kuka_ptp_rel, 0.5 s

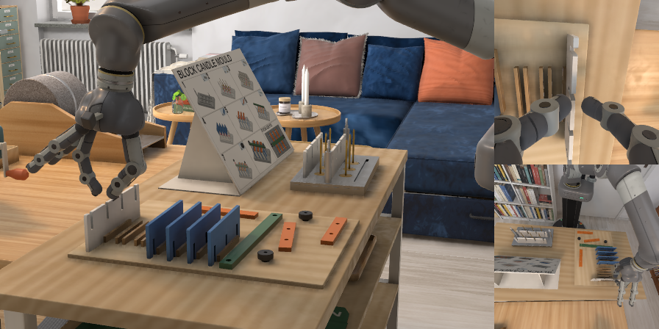R joints -30 60 -2 48 -23 75 1, 751 368 887, 16 2 -99, 98 13 16, 10, tips 0 -18 176, 30 125 157, 0 15 178, -30 125 157. Torso joints 696. Camera -26 1428 1264, 41 -87 -26, -90 -43 -1

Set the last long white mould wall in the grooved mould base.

PTP_REL {A1 0.15, A2 1.34, A3 0.25, A4 1.16, A5 0.80, A6 -3.09, A7 1.23}
GRIP(10.0)
